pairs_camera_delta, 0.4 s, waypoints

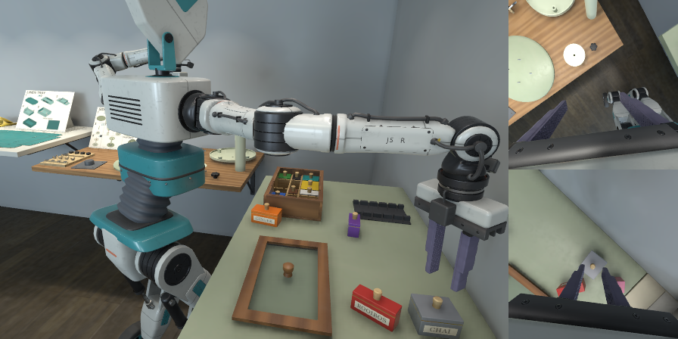R 352 193 573, 8 93 36, 37 31 -88, 42. L -352 -269 1408, -2 95 32, 78 21 -59, 128. Camera 480, 2 -95 -32

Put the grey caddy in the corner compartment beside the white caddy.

R: position x=-2 y=+57 z=+20 rotation rx=-0.1 ry=+0.0 rz=-0.1 | L: position x=+0 y=+0 z=+0
